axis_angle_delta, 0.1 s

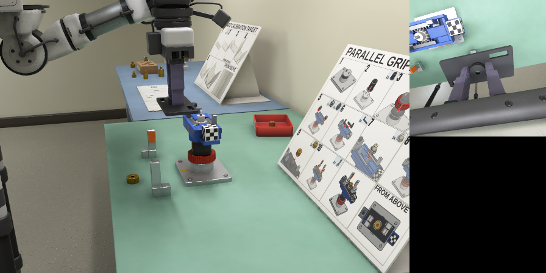R 452 -451 198, 0 0 -100, -20 -98 0, 27. Base. Camera 178 -1156 367, 40 86 -31, 90 -43 -2

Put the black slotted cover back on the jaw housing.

position: 3.2 3.8 1.2; rotation: 0.78 0.60 0.20 0.4; gripper: 0.0
base: 0.0 0.0 0.0
